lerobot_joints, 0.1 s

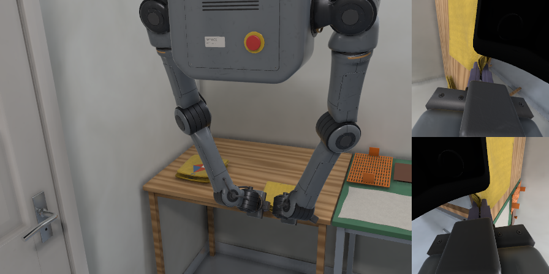R joints 17 0 -123 32 46 -45 3, 351 -61 14, 82 0 -57, 57 0 82, 8. L joints 17 0 -124 33 47 -45 3, 351 63 15, 82 0 -57, -57 0 -82, 8. Torso joints 698. Base. Camera -988 -360 841, 84 41 -36, 42 -91 -5
{"right_j1.pos": 17.3, "right_j2.pos": -0.2, "right_j3.pos": -123.4, "right_j4.pos": 31.8, "right_j5.pos": 46.4, "right_j6.pos": -45.0, "right_j7.pos": 3.4, "right_grip.pos": 8, "left_j1.pos": 17.5, "left_j2.pos": 0.3, "left_j3.pos": -123.7, "left_j4.pos": 32.6, "left_j5.pos": 46.6, "left_j6.pos": -45.1, "left_j7.pos": 3.4, "left_grip.pos": 9, "t1.pos": 698.5, "forward.pos": 0.0, "left.pos": 0.0, "turn_left.pos": 0.0}

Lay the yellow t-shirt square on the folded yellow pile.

{"right_j1.pos": 17.2, "right_j2.pos": -0.1, "right_j3.pos": -123.3, "right_j4.pos": 32.0, "right_j5.pos": 46.1, "right_j6.pos": -45.0, "right_j7.pos": 3.5, "right_grip.pos": 8, "left_j1.pos": 17.5, "left_j2.pos": 0.5, "left_j3.pos": -123.5, "left_j4.pos": 33.0, "left_j5.pos": 46.3, "left_j6.pos": -45.2, "left_j7.pos": 3.3, "left_grip.pos": 5, "t1.pos": 698.1, "forward.pos": 0.0, "left.pos": 0.0, "turn_left.pos": 0.0}
